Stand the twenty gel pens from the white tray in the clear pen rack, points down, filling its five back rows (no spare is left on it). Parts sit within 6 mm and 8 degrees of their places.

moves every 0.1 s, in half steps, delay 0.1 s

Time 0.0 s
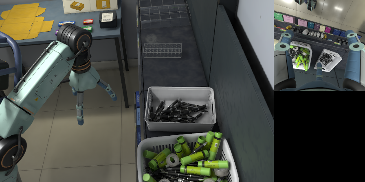C544 R445682425498600497525503597142t500418647i571541647m429541647e397660369

hold
R500496500
R500484500e498484501
R500470500e497468499
R500456500e499460503
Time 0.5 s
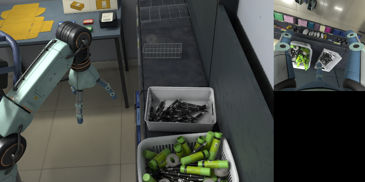C544 R444679425498600497524503597142t500418647i571541647m429541647e397657369

R500446500e503462508
R501448502e503460508
R502454499e501458502
R502460499e499456498
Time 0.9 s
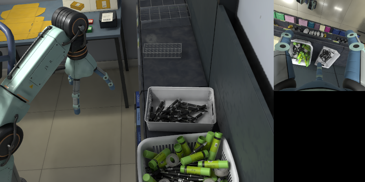C544 R445667425498600497524503597142t500418647i571541647m429541647e397648370

R500460500e498454497
R500458500e497450495
R500456500e497448495
R502460499e495446493
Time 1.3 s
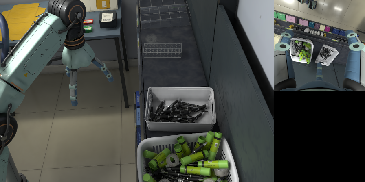C544 R445658425498600497524503597142t500418647i571541647m429541647e397638370

R500472500e493442486
Re492464488
R500500500
hold
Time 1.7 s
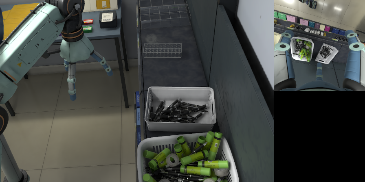C544 R445655425497600497524503597142t500418647i571541647m429541647e396630367

hold
hold
hold
B500501500
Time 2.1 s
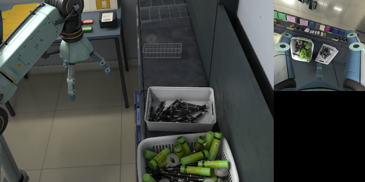C544 R445655425498600497524503597142t500418647i571541647m429541647e396630368

B501504501
B501508503
B501512504
B502516504
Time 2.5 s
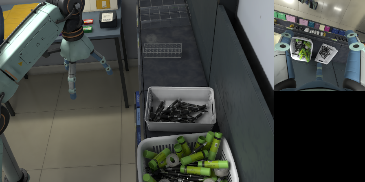C544 R445655429498600497524503597142t500418647i571541647m429541647e396630371

B502519505
B502522507
B502524508
B503527508
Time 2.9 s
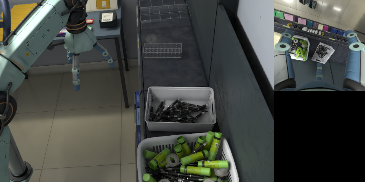C544 R446655439498600497522503598142t500418647i571541647m429541647e399630380

B503530508
B504532509
B504534510
B503535511
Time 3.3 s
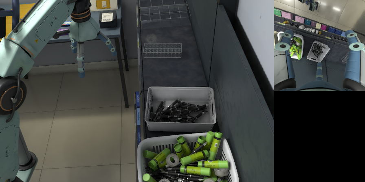C544 R447655454498600497519503598142t500418647i571541647m429541647e402630394

B503537511
B504538512
B504539512
B504539512
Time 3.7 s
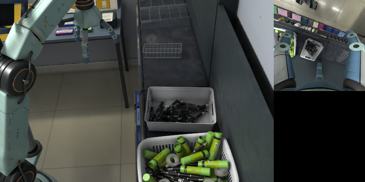C544 R448655473498600497516503599142t500418647i571541647m429541647e404630411

B504539511
B504539511
B504538511
B504536511
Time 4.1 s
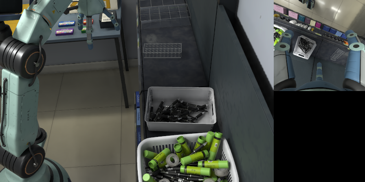C544 R448655492498600497512503599142t500418647i571541647m429541647e407630428

B503534510
B503533510
B503531509
B503529509
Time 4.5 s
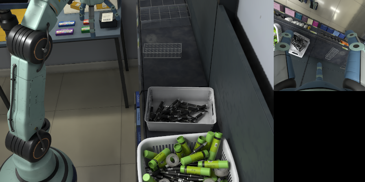C544 R448655508498600497509503600142t500418647i571541647m429541647e408630443

B503526508
B503523507
B502520506
B502517505
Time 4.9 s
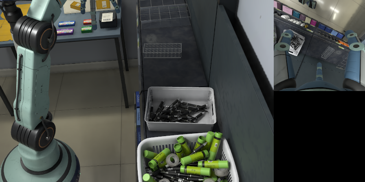C544 R447655520498600497507503600142t500418647i571541647m429541647e409630454

B501514504
B501510503
B501506502
B500503501
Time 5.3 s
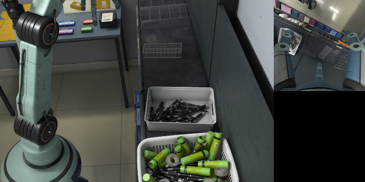C544 R447655525498600497506503600142t500418647i571541647m429541647e410630459

hold
hold
hold
hold
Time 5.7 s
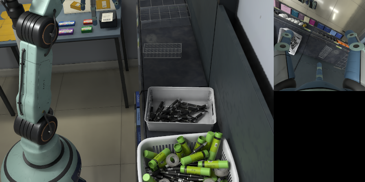C544 R447655525498600497506503600142t500418647i571541647m429541647e409630459

hold
E497501
E493502
E492502
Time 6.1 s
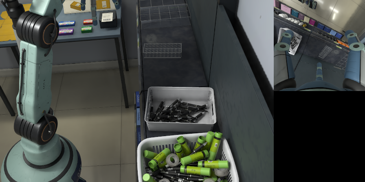C544 R447655525498600497506503600142t500418647i571541647m429541647e409630459

hold
hold
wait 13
Rt500501500i499500500m501500500
R505504496500504500500t500512500i490494500m510494500
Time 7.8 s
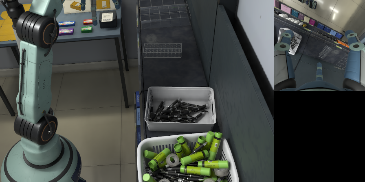C544 R447655525498600497506503600142t500418647i571541647m429541647e410630459

R512508492500510500500
R522514485498516501500t500511500i491495500m509495500
R530520479498524501500t500507499i491495499m509495499
R537526471497530499500t500506500i491495500m509495500
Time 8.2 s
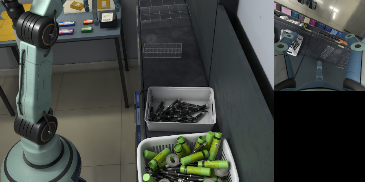C544 R450657523497600496515504599122t500431647i560535647m440535647e410630457

R542530467496534500500t500505500i491495500m509495500
R544532466496536500500t500506500i490494500m510494500
R545532465497538499500t500507500i490494500m510494500
R545532465497538499500t500508500i490494500m510494500
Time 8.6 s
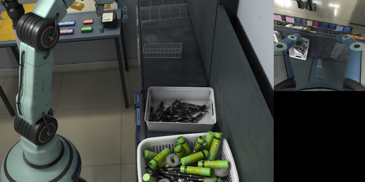C544 R459664515496600494540507591100t500438647i549528647m451528647e412630454

R544532466497536499500t500508500i490494500m510494500
R544532468497536499500t500508500i490494500m510494500
R544532466497538499500t500508500i490494500m510494500
R544532466499536498500t500508500i489494500m511494500
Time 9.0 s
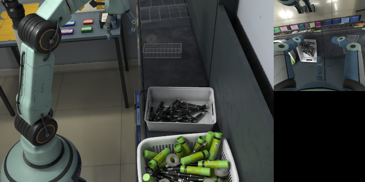C544 R469671508494600494564508576076t500448647i537521647m463521647e414630452

R544532466499536498500t500511500i489494500m511494500
R544530466499536498500t500512500i489494500m511494500
R545532465499536498500t500512500i490494500m510494500
R544532466497536499500t500512500i495497500m505497500
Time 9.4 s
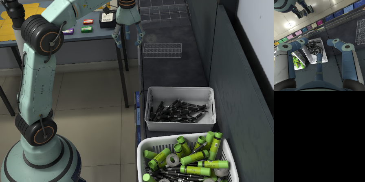C544 R478678501493600495583508556048t500461647i525515647m475515647e416630450

R544532466496536497500t500513500i495497500m505497500
R544532466498536496500i499499500m502499500
R544532466498536496500t500503499i493496498m507496498
R544532466499536498500t500504500i499499500m501499500
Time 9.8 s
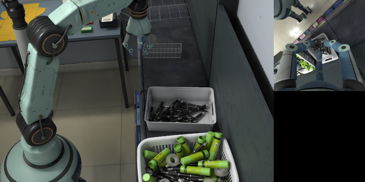C544 R488685493493600495595508530031t500475647i520511647m480511647e420632449

R544532466499534498500t500503499i496498498m504498498
R544532466500534496500t500504500i502501500m498501500
R544532466500534496500
R544530466498534496500
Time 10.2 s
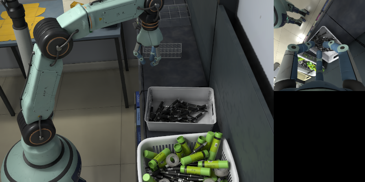C544 R497692486494600497600506504025t500478646i517510646m483510646e425633448

R544532466498534496500
R544532466500534496500
R544532466500534496500
R544530466500532496500
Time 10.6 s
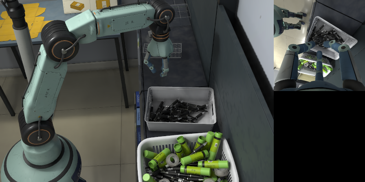C544 R507699478495600498598504478027t500478646i519511646m481511646e430636447

R544532466500532496500
R543534464500532496500
R542532467502532495500
R537528471502528495500
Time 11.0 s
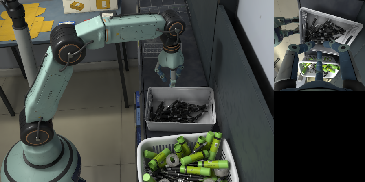C544 R516706470497600499589502455027t500478646i519511646m481511646e436639446

R532522474500524496500
R522516481499518498500
R515510489499510498500
R506506495501504497500
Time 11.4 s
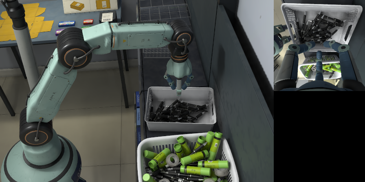C544 R523710465499600500581501441027t500478646i519511646m481511646e439641445

R502502499
R500500500500500500500
hold
E498500
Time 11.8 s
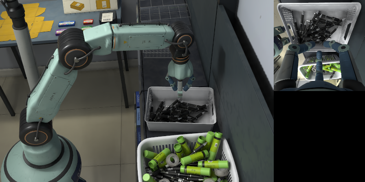C544 R523711465500600500580500440027t500478646i519511646m481511646e439641445

E484504
E456510
E422518
E391525
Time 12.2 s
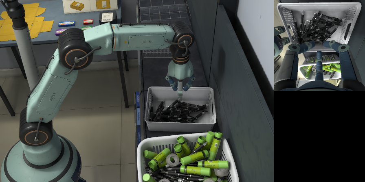C544 R523711465500600500580500440027t500478646i519511646m481511646e439641445

E370530
E362531
E367530
E385526
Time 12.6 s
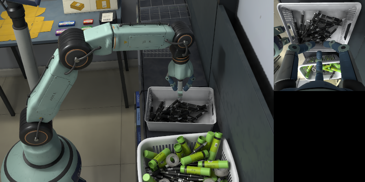C544 R523711465500600500580500440027t500478646i519511646m481511646e439641445

E416519
hold
hold
hold
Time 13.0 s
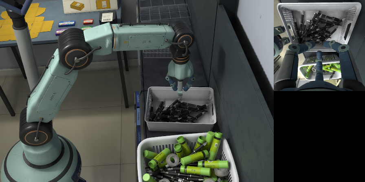C544 R523711465500600500580500440027t500478646i519511646m481511646e439641445

hold
hold
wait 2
R504502502500488500500
R510504503500474500500
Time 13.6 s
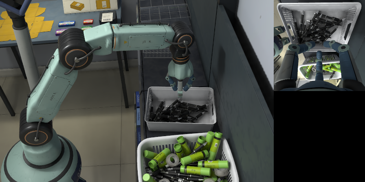C544 R523711465500600500581500441027t500478646i519511646m481511646e440641445

R519508506500454502500
R527512509500434502500
R535518512500414502500
R541518513500400500500
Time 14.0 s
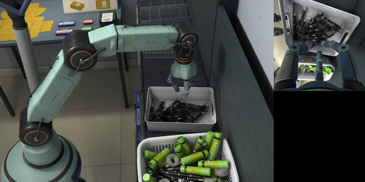C544 R528713467499600500598501478027t500478646i519511646m481511646e446646446

R541520513500394500500
R541520513500396500500
R537518512500406500500
R531514511500422500500
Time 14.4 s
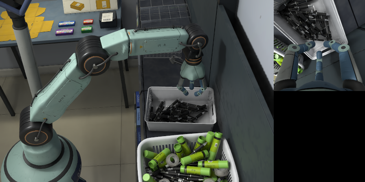C544 R537717469499600500585501552027t500478646i519511646m481511646e454654449

R521510508500444500500
R512506503500464498500
R506502501500482498500
hold
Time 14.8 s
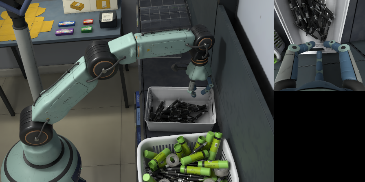C544 R541719471500600500560500580027t500478646i519511646m481511646e457658450

R500500500
hold
R500500500500500500500
R498500498500488500500
R498500496500474500500
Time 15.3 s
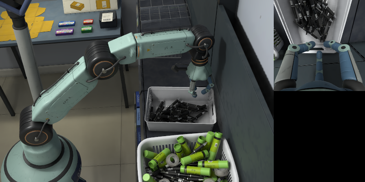C544 R541719471500600500558500581027t500478646i519511646m481511646e457657450

R497500492500450502500
R497500488500428502500
R496500483500410500500
R494500483500398500500
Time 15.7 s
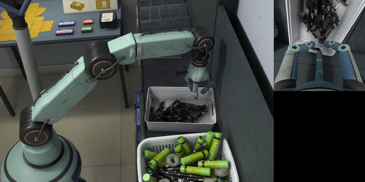C544 R541719469500600500519500598027t500478646i519511646m481511646e456656448

R496500483500402502500
R498500486500418502500
R497500490500440500500
R497500494500462500500
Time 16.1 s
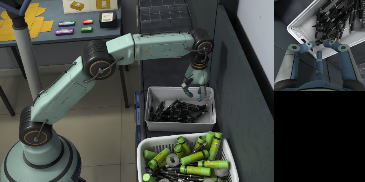C544 R540719465499600500454500589027t500478646i519511646m481511646e455655447

R498500498500480500500
hold
hold
hold
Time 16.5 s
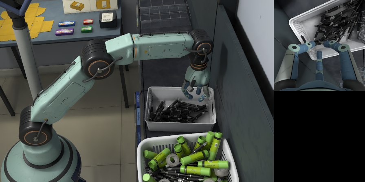C544 R539719465500600500443500582027t500478646i519511646m481511646e455654447

R490508499500506502500t500501500i498499500m502499500
R476518499500514504500t500505498i494497498m506497498
R458532497497526506500t500501500i499499500m501499500
R442544496497536510500t500504499i495497498m505497498
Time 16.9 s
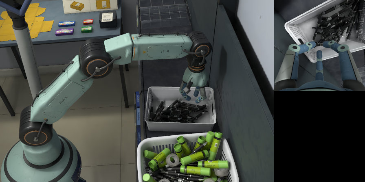C544 R534723464497600500452499588020t500481645i516509645m485509645e452651446

R432552496497540510500t500499500i500500501m500500501
R430554496495540509500t500503499i496498498m504498498
R440554495495534508500t500500501i501501501m499500501
R458552497497524506500t500503499i496498498m504498498
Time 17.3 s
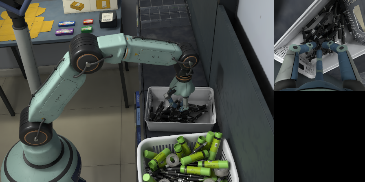C544 R520735464490600498479500598016t500483645i514508645m487508645e446646446

R474546497498514504500t500505498i494496497m506496497
R486534498t500498501i503501502m497502502
R488524499i505503503
R486516498m494504503
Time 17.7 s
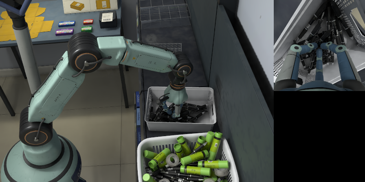C544 R516743463489599498485501599016t500483646i514507645m486508646e446646446

R488508499
R492506501i503502501
R498504502i504502502
R500504500i505503502
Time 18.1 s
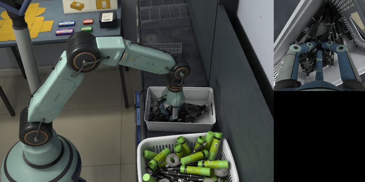C544 R514744463489599498485500599020t500481647i514508645m484510647e445645446

hold
Ri506504503
Rt500505500i500501502m504498500
Ri498500501
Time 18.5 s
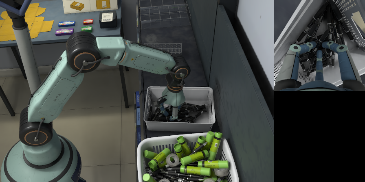C544 R514744463488599498485500599020t500482647i515508646m484510647e445645446

Rt500505500i497499501m504497500
Rt500499500i497498501m504497500
Ri497497500m504497500
Rt500499499i496497500m505497500
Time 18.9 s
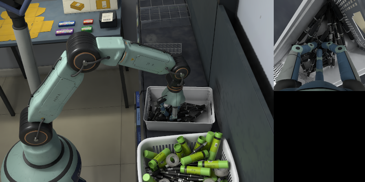C544 R514744463488599498485500599013t500483647i512507647m489507647e445645446

Ri495497500m505497500
Rm505497500
Ri495497500m506496499
Ri498499499m502498499
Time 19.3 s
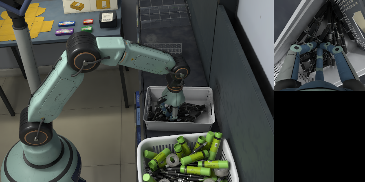C544 R514744463489599498485501599008t500482647i508505647m493505648e445645446

Rt500505498i495497496m506496496
Rt500508497i491495494m509494494
Rt500509496i491495494m510493493
R500496500t500508497m509494494
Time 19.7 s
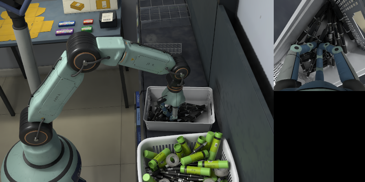C544 R514744463489599498485501599004t500483646i506503646m494504647e445645446

R500488500t500505498i494497497m507495496
R500468500500500496500
R500448500503500492500t500502499i493498497m507497496
R498432500503500488500t500503499i492498496m509497495
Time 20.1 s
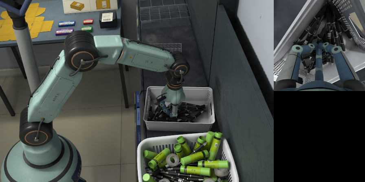C544 R514738463491600499485500599000t500488645i506501645m494502646e441642445

R498424500502500486500t500500502i498501501m502500500
R498436500501500490500t500501502i497501501
R500458500501500494500t500502502i497501501
R502482500t500504501
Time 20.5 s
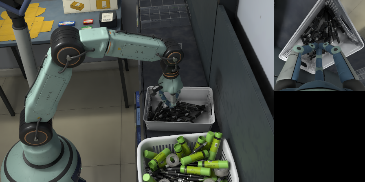C544 R514724463499600500485500599001t500488647i506502647m493502647e434637443

Rt500505500
R500500500t500506499
Rt500504498i494498497m506498497
Rt500505497i493496496m508496496
R506500503500504500500t500502498i495497497m506497497
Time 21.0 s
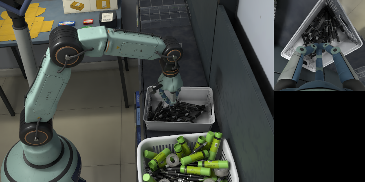C544 R514724463499600500485500599000t500492647i506503648m493504648e434637443

R515498506500514500500t500496499i502501498m498501498
R533494510500526500500t500489500i510506499m490506499
R551492516500542502500t500488500i513508499m488508499
R568488522500556500500
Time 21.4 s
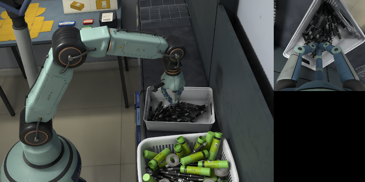C544 R519722465499600500500500600009t500485647i510505646m490505646e440641445

R580488525500566500500
R578488525500568498500
R566492519500558498500
R547494515500542496500
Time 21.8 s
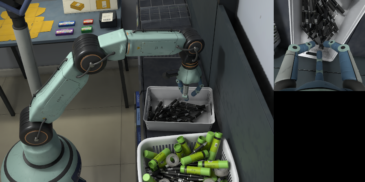C544 R535720470499600500545501589027t500478647i519511646m482511646e453653449

R531496510500528496500
R515496506500516498500
hold
hold
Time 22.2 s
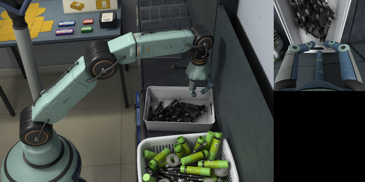C544 R541719471500600500562500579027t500478647i519511646m481511646e457658450

hold
R500500498500488500500
R498500496500474500500
R497500494500456500500
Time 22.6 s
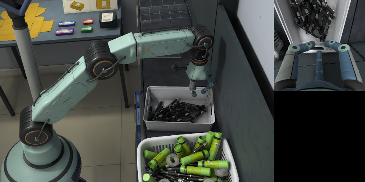C544 R541719471500600500556500583027t500478647i519511646m481511646e457657450

R495500491500436500500
R493500489500418500500
R493500489500404500500
R491500487500400502500
